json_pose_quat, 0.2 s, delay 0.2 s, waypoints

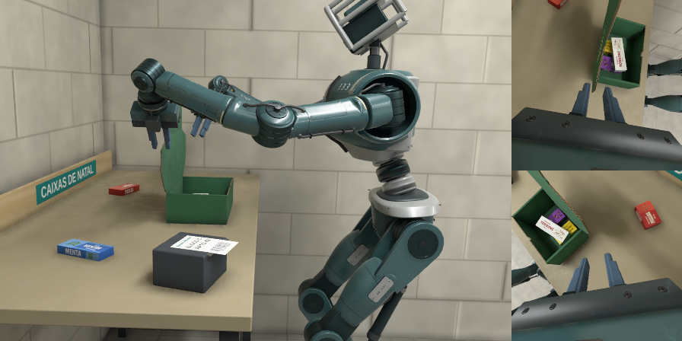R 575 -265 217, 29 50 -81, 85 -53 -2, 28. L 609 199 235, -1 -58 -81, -100 1 0, 24. Base. Camera 358 1391 388, 0 -98 -18, -100 -1 2
{"right": {"position": [0.575, -0.265, 0.217], "rotation": [0.158, -0.834, -0.459, -0.262], "gripper": 0.028}, "left": {"position": [0.609, 0.199, 0.235], "rotation": [0.218, 0.669, -0.677, 0.216], "gripper": 0.024}, "base": [0.000, 0.000, 0.000]}

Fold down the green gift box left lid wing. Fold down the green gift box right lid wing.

{"right": {"position": [0.586, -0.251, 0.224], "rotation": [0.179, -0.794, -0.523, -0.255], "gripper": 0.024}, "left": {"rotation": [0.217, 0.670, -0.676, 0.216]}}
